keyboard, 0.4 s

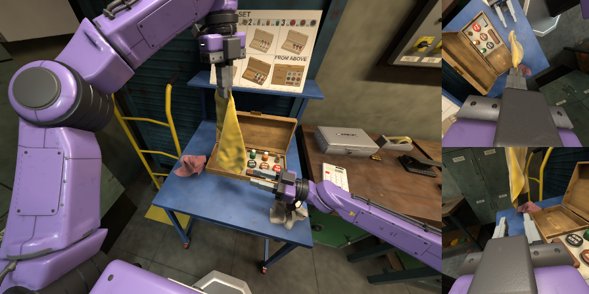R 117 421 291, -92 10 39, 39 0 92, 36. L 11 164 380, 7 99 -12, -85 0 -52, 2. Base. Camera 1412, 0 69 72, 100 0 0

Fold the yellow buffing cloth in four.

R> a2 L> r1 w1 e1 x2
